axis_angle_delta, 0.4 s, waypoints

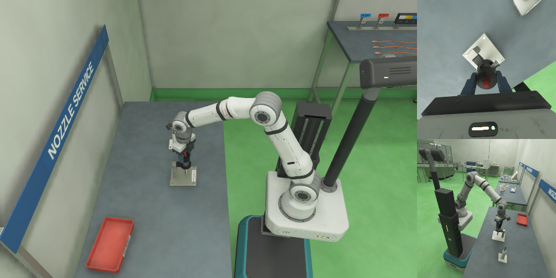R -64 -528 153, 0 0 -100, -89 46 0, 43. Base. Camera 848 -293 1244, -69 -9 -72, -14 99 0

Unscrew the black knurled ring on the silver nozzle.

position: 0.1 0.0 0.0; rotation: 0.00 -0.01 1.00 1.1; gripper: 5.3
